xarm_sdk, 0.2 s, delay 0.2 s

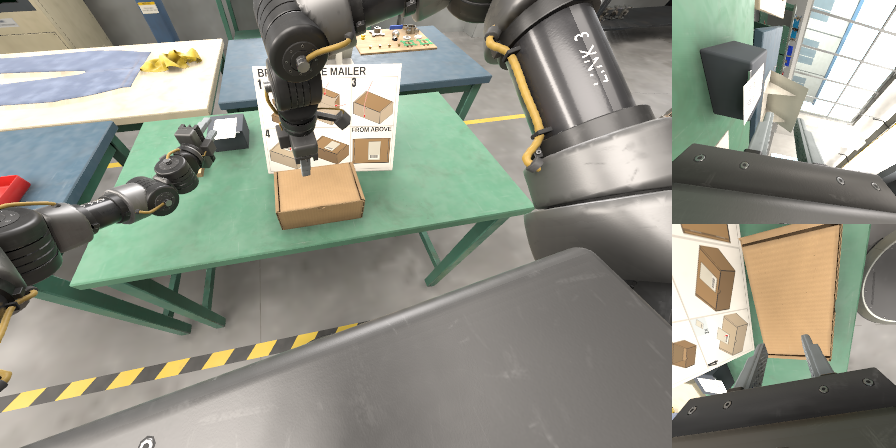R 551 -81 177, 24 0 -97, -97 2 -24, 48. L 832 145 137, 93 -38 -3, 3 -1 100, 30. Base. Camera 117 -22 557, 52 -17 -83, -31 -95 0
right.set_servo_cartesian([551.0, -81.5, 177.5, -165.9, 0.1, -91.1])
right.set_gripper_position(371)
left.set_servo_cartesian([832.1, 144.7, 137.0, 91.8, 0.3, 67.9])
left.set_gripper_position(229)
base.move(0.0, 0.0, 0.0)

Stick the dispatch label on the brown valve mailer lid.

right.set_servo_cartesian([551.1, -81.3, 177.3, -165.9, 0.1, -91.1])
left.set_servo_cartesian([836.9, 143.5, 89.2, 91.9, 0.8, 67.1])
base.move(-0.1, 0.0, 0.0)
